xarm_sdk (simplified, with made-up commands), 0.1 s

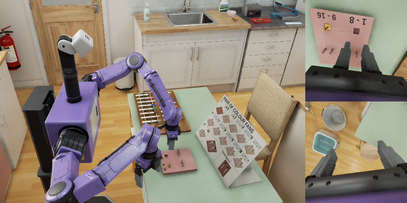R 383 -316 1052, 0 0 -100, 68 74 0, 94. L 506 31 888, 0 -1 -100, -11 99 -1, 28. Base. Camera 372 -1055 1910, 3 83 -56, 100 -3 1
right.set_servo_cartesian([383.1, -316.2, 1051.5, 179.8, 0.1, 137.3])
right.set_gripper_position(850)
left.set_servo_cartesian([505.7, 31.2, 888.2, -179.6, 0.1, -173.8])
left.set_gripper_position(252)
base.move(0.0, 0.0, 0.0)

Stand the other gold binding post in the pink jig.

right.set_servo_cartesian([383.0, -316.6, 1051.9, 179.8, 0.1, 137.3])
left.set_servo_cartesian([511.4, 94.4, 886.2, -180.3, 0.0, -173.2])
